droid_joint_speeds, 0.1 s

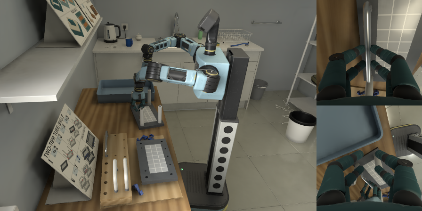R joints 105 61 -105 112 -84 85 60, 445 -253 200, 0 0 -100, -98 18 0, 22, tips 18 -19 131, 19 19 131, -19 19 131, -19 -19 131. L joints 99 1 -122 77 -77 61 -88, 482 -22 77, 6 2 -100, -93 -36 -6, 6, tips 19 8 130, 19 -14 131, -19 -13 130, -19 9 131. Torso joints 722. Base. Camera 247 1302 859, 6 -87 -49, -100 -9 2

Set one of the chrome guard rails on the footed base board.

[0.00, 0.00, 0.00, 0.00, 0.00, 0.00, 0.00, 0.80, 0.000, 0.000, 0.000, 0.000, 0.000, 0.000, 0.000, 0.000, 0.000, 0.000, 0.000, 0.000, -0.06, -0.02, -0.03, -0.04, -0.03, -0.04, 0.01, 1.00, 0.000, 0.000, 0.000, 0.000, 0.000, 0.000, 0.000, 0.000, 0.000, 0.000, 0.000, 0.000, 0.000, 0.000, 0.000, 0.00]
